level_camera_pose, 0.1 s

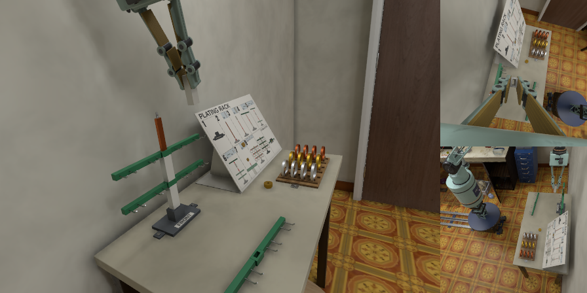R -78 19 563, 21 93 31, 88 -4 -47, 17. Camera 404, -3 33 94, 99 10 0
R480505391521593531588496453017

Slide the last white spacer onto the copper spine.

R468505391518594528587499450000
